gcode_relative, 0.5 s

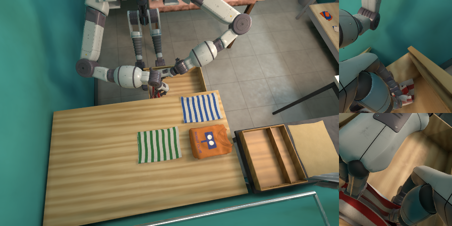R 542 30 704, 0 -40 -92, -1 92 -40, 0, tips 21 45 155, 31 65 156, 5 63 155. L 432 43 709, 1 -31 -95, 0 95 -31, 0, tips 21 -46 154, 30 -64 154, 6 -62 155. Base. Camera 1107 -4 1814, -32 8 -94, 16 99 3

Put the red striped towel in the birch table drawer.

T1 G91 G1 X0.0 Y24.5 Z-14.1 A-4.5 B-0.1 C-0.2 S0.0
T2 G91 G1 X-0.1 Y24.2 Z-15.6 A-3.8 B0.1 C-0.2 S0.0
